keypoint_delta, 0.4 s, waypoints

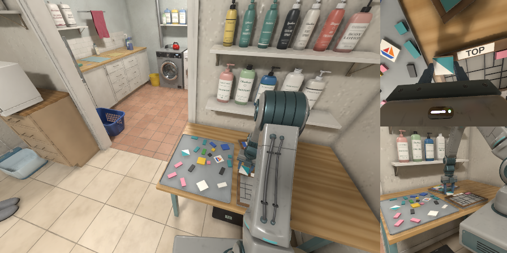R 307 689 481, 0 100 1, 89 0 -45, 49. Base. Camera 749, 0 62 78, 100 0 0

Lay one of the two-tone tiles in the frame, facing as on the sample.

R565510451500500486500500510 B501500500
